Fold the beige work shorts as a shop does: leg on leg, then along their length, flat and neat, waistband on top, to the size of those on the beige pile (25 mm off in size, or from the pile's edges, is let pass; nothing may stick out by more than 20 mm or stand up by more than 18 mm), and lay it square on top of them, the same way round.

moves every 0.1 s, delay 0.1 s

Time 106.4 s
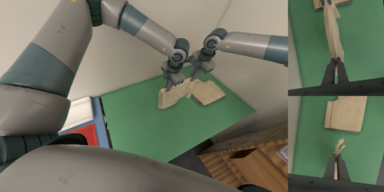C554 R579616370504599511543508410007e631537298 L535616349504599511542508410008e455517355 E514554

R499485513502500499500e491492507 L498485513502500500500
R499486512502500499500 L498486512502500499500
R499487510 L498487511
R499491506 L498491506
hold
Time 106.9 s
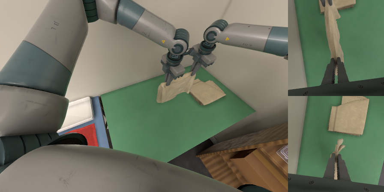C554 R578610376505599513543509410007e628533301 L535610355505599513543510410008e452514355 E514554

hold
hold
hold
hold
hold
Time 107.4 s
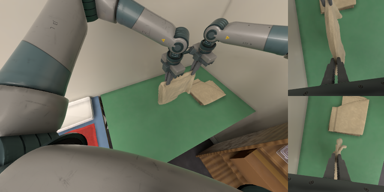C554 R578610376505599513543510410007e627532301 L535610356505599513543510410008e452514354 E514554

hold
hold
hold
hold
hold
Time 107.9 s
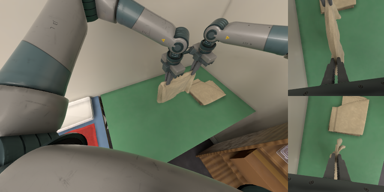C554 R578610376505599513543510410007e627532301 L535610356505599513543510410008e452514354 E514554

hold
hold
hold
hold
hold
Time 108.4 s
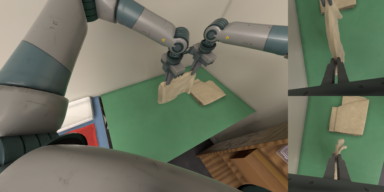C554 R578610376505599513543510410007e627532301 L535610356505599513543510410008e452514354 E514554

hold
hold
hold
hold
hold
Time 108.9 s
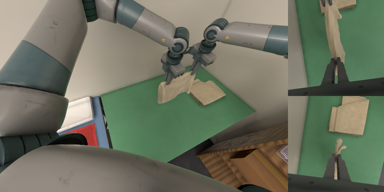C554 R578610376505599513543510410007e627532301 L535610356505599513543510410008e452514354 E514554

hold
hold
hold
hold
hold
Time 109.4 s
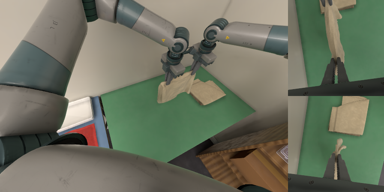C554 R578610376505599513543510410007e627532301 L535610356505599513543510410008e452514354 E514554

hold
hold
hold
hold
hold
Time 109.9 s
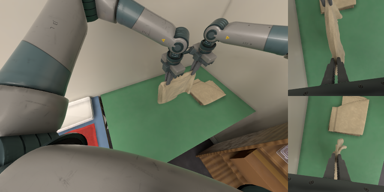C554 R578610376505599513543510410007e627532301 L535610356505599513543510410008e452514354 E514554

hold
hold
hold
hold
hold
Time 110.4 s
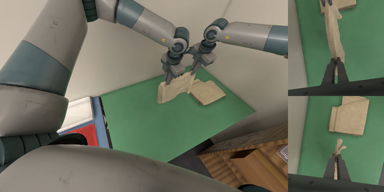C554 R578610376505599513543510410007e627532301 L535610356505599513543510410008e452514354 E514554

hold
hold
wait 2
R501499504502500499500 L500499504501500500500
R503498510 L502499510502500500500
R504498514503500499500 L504499514502500500500
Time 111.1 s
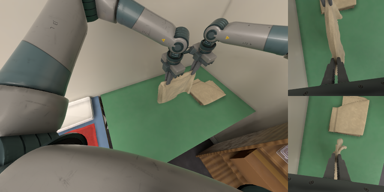C554 R579610377505599514543510410007e627533301 L535610357505599514543511410008e452514355 E514554

R505498517 L505499517503500500500
R506498519503499499500 L505499519503499500500
R507498520503499499500 L506499520503499500500
R507498521504499499500 L507498522503499500500e508503500
R508498523504500499500 L507498523504500499500e509503500
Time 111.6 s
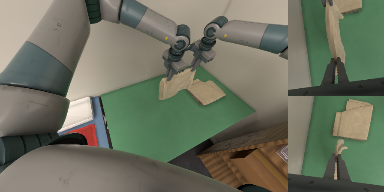C554 R582609386506598517544513411007e625533303 L538610365505598518543514411008e454515355 E514554

R508497525505500499500 L508497525504500499500
R508497526505500499500 L508498526504499499500
R508497526505499499500 L508498527504499500500
R509497527504499499500 L508498528505499500500
R509497527504499499500 L509498527505499499500
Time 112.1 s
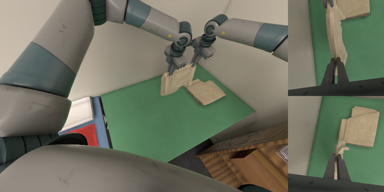C554 R586609398506597523545518412007e622535306 L542609377505597523544518412008e457516354 E514554

R509497527505500499500 L509498527505499499500
R509497526505500499500 L508498527504500499500
R508497526505500499500 L508497527504500500500
R508497525505499499500 L508497526504499499500
R508497524505499499500 L508498525504499499500
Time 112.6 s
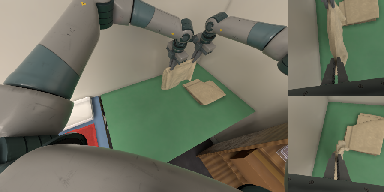C554 R590609410506596528545523414007e617537310 L547609389506596528545523414008e462519354 E514554

R507497523504499499500 L508498524504499499500
R507497521504500499500 L507498522504500500500
R506497520504500499500 L506498520504500500500
R506497518504500499500 L505498519504500499500
R505497516503500499500 L505497517
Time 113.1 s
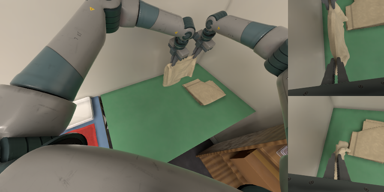C554 R594608420507594534546527416007e611540314 L551608400506594533546527415008e467522354 E514554

R504497513503500499500 L504498514503499499500
R502497508 L502498508
hold
L499498500
hold
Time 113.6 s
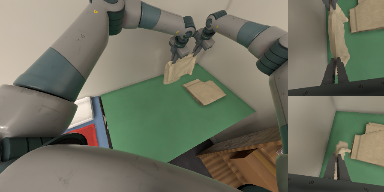C554 R596608425507593536547529416007e606541316 L553608405507593536547528416008e469524354 E514554

hold
hold
hold
hold
hold
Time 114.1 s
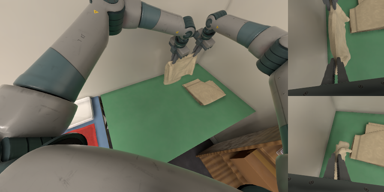C554 R596608425507593536547529416007e607541316 L553608405507593536547529416008e469524354 E514554

hold
hold
hold
hold
hold
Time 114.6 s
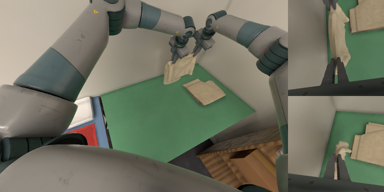C554 R596608425507593536547529416007e607541316 L553608405507593536547529416008e469524354 E514554

hold
hold
hold
hold
hold
